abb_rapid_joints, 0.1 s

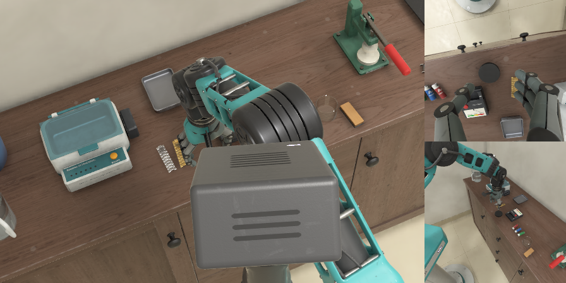R joints -54 50 82 -1 49 -74, 353 463 96, -2 0 -100, -62 78 1, 62, tips 0 -40 123, 19 36 123, 0 36 123, -19 37 123. Camera -247 96 1244, 46 27 -85, 39 -92 -8
MoveAbsJ [-53.8,50.0,81.7,-1.3,48.7,-73.5], vmax, fine, tool0;
g_MoveTo 62.2;
Set_thumb [0.0,-40.5,122.7];
Set_index [19.3,36.5,123.1];
Set_middle [0.0,36.5,123.1];
Set_ring [-19.3,36.5,123.1];

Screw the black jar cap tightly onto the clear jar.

MoveAbsJ [-52.6,54.2,80.3,-0.9,45.5,-81.5], vmax, fine, tool0;
g_MoveTo 67.0;
Set_thumb [0.0,-41.5,121.8];
Set_index [19.3,40.2,123.0];
Set_middle [0.0,40.2,123.0];
Set_ring [-19.3,40.2,123.0];
